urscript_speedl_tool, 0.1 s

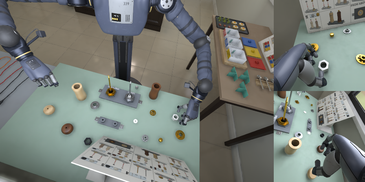R -348 519 371, 0 100 0, 78 0 -63, 21, tips 17 22 106, 17 72 108, 6 43 74, -10 40 66, -22 39 59. L 294 682 293, -41 91 2, 5 0 100, 28, tips 16 -17 107, 16 -76 107, 6 -43 74, -10 -41 66, -21 -39 59. Base. Camera 711, 7 83 55, 100 -9 0

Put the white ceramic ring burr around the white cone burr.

speedl(in_tool([0.000, 0.000, 0.000, 0.00, 0.00, 0.00]), a=5) # right
rq_move(200) # right
set_thumb([0.000, 0.000, 0.000]) # right
set_index([0.000, 0.000, 0.000]) # right
set_middle([0.000, 0.000, 0.000]) # right
set_ring([0.000, 0.000, 0.000]) # right
set_little([0.000, 0.000, 0.000]) # right
speedl(in_tool([0.001, -0.003, 0.063, 0.02, 0.01, -0.05]), a=5) # left
rq_move(189) # left
set_thumb([-0.011, 0.026, 0.006]) # left
set_index([-0.008, -0.022, 0.011]) # left
set_middle([0.000, 0.000, 0.030]) # left
set_ring([0.000, 0.010, 0.020]) # left
set_little([0.000, 0.000, 0.020]) # left
set_base([0.000, 0.000, 0.00])
